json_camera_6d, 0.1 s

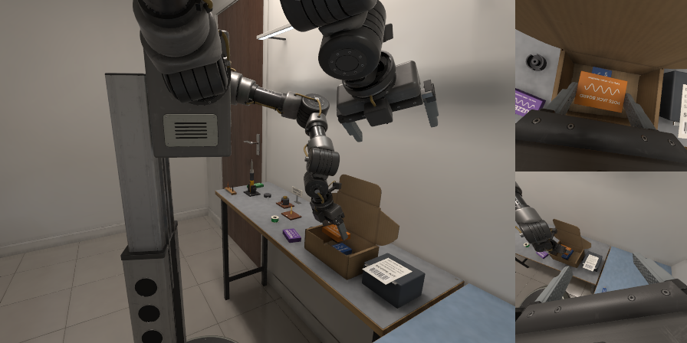R 239 -79 479, 59 41 70, 79 -14 -59, 110. L 268 203 940, 41 80 43, 44 24 -87, 82. Base. Camera 543, 1 -97 -26
{"right": {"position": [0.239, -0.079, 0.479], "rotation": [0.141, -0.903, 0.406, 0.795, -0.141, -0.590], "gripper": 0.110}, "left": {"position": [0.268, 0.203, 0.940], "rotation": [0.799, -0.547, 0.250, 0.438, 0.244, -0.865], "gripper": 0.082}, "base": [0.000, 0.000, 0.000]}

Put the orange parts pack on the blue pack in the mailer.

{"right": {"position": [0.240, -0.079, 0.480], "rotation": [0.141, -0.903, 0.407, 0.795, -0.141, -0.590], "gripper": 0.110}, "left": {"position": [0.272, 0.244, 0.954], "rotation": [0.797, -0.549, 0.250, 0.437, 0.239, -0.867], "gripper": 0.072}, "base": [0.000, 0.000, 0.000]}
